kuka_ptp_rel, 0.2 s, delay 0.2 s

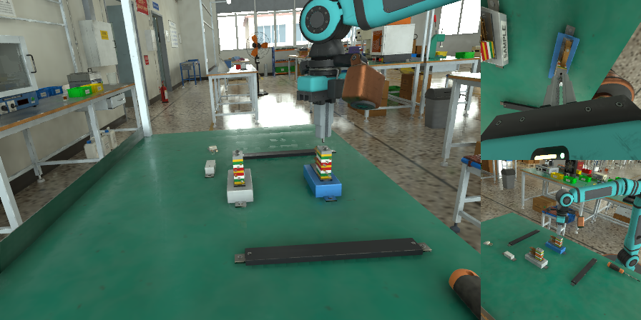R joints 26 7 95 0 77 -156, 663 -293 132, 0 0 -100, -77 -64 0, 8. Base. Camera 714 396 314, 18 -93 -33, -98 -17 -6

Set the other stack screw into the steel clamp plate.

PTP_REL {A1 0.02, A2 0.07, A3 0.32, A4 0.00, A5 -0.39, A6 -0.02}
GRIP(0.0)
